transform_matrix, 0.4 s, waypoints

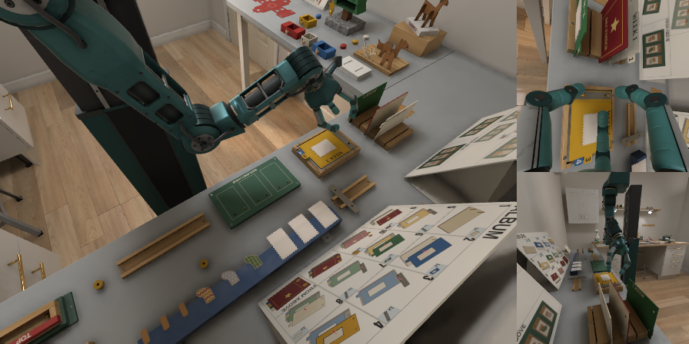R 94 535 104, 31 58 -75, 95 -21 23, 49, tips 0 -39 152, 25 15 153, -25 15 153. Base. Camera 507 119 607, -53 21 -82, 37 93 -1
matrix: 0.026 0.950 0.312 0.094 0.786 -0.212 0.580 0.535 0.617 0.230 -0.752 0.104; gripper: 0.049; thumb: 0.000 -0.039 0.152; index: 0.025 0.015 0.153; middle: -0.025 0.015 0.153
base: 0.000 0.000 0.000

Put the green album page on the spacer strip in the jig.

matrix: -0.400 0.891 0.214 0.078 0.603 0.080 0.794 0.552 0.690 0.446 -0.570 0.108; gripper: 0.021; thumb: 0.000 -0.020 0.152; index: 0.015 0.008 0.153; middle: -0.015 0.008 0.153
